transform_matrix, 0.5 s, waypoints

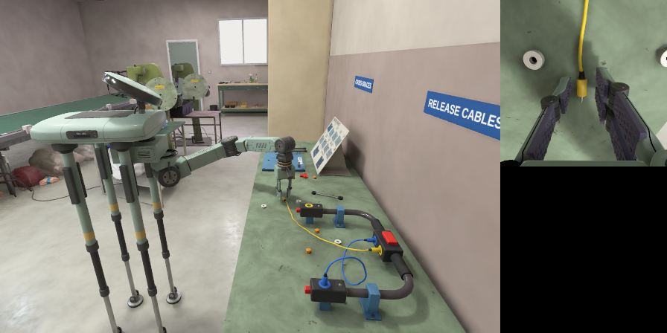R 792 -101 38, 1 0 -100, -99 -17 -1, 30. Base. Camera 605 -1258 633, 2 93 -36, 100 -3 -2
matrix: 0.168 -0.986 0.007 0.792 -0.986 -0.168 0.005 -0.101 -0.003 -0.008 -1.000 0.038; gripper: 0.030
base: 0.000 0.000 0.000

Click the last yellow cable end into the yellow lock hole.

matrix: 0.167 -0.986 0.005 0.795 -0.986 -0.167 0.002 -0.102 -0.001 -0.006 -1.000 0.019
base: 0.001 0.000 0.000
